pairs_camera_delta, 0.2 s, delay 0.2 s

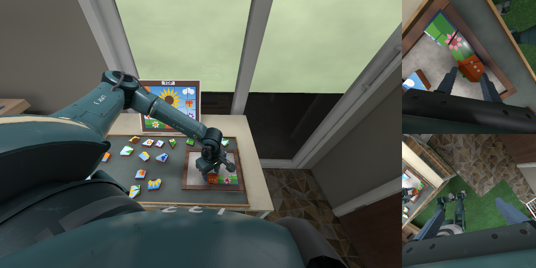R 444 37 87, 0 69 72, 85 38 -37, 110. L 41 168 605, 3 72 69, -82 42 -39, 50. Base. Head 32 46. Camera 1369, 0 -70 -72

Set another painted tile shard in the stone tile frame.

L: position x=+0 y=+3 z=+2 grip=-10 | base forward=+0 left=+0 turn_left=+0.0 | head pan=-0.1 tilt=-0.1
